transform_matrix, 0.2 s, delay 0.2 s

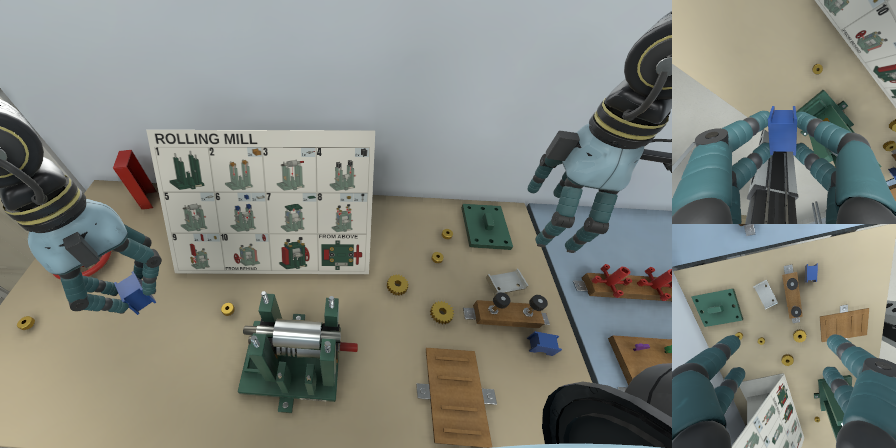R 332 -398 1130, 0 0 -100, -87 50 0, 83, tips 19 -50 131, 19 50 131, -19 50 131, -19 -50 131. L 400 183 1090, -14 -8 -99, 41 -91 2, 19, tips 18 16 130, 19 -19 132, -19 -18 131, -19 17 130. Base. Camera 125 -21 1484, 60 -17 -78, -28 -96 0
right matrix: -0.500 -0.866 0.002 0.332 -0.866 0.500 0.003 -0.398 -0.004 0.000 -1.000 1.130; gripper: 0.083; thumb: 0.019 -0.050 0.131; index: 0.019 0.050 0.131; middle: -0.019 0.050 0.131; ring: -0.019 -0.050 0.131
left matrix: 0.901 0.412 -0.135 0.400 0.404 -0.911 -0.082 0.183 -0.157 0.020 -0.987 1.090; gripper: 0.019; thumb: 0.018 0.016 0.130; index: 0.019 -0.019 0.132; middle: -0.019 -0.018 0.131; ring: -0.019 0.017 0.130
base: 0.000 0.000 0.000

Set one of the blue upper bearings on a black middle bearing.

right matrix: -0.500 -0.866 0.002 0.332 -0.866 0.500 0.004 -0.399 -0.005 0.000 -1.000 1.130; gripper: 0.084
left matrix: 0.952 -0.219 -0.216 0.349 -0.250 -0.960 -0.127 0.062 -0.179 0.175 -0.968 1.084; gripper: 0.004; thumb: 0.018 -0.017 0.110; index: 0.019 0.030 0.091; middle: -0.019 0.030 0.091; ring: -0.019 -0.029 0.093
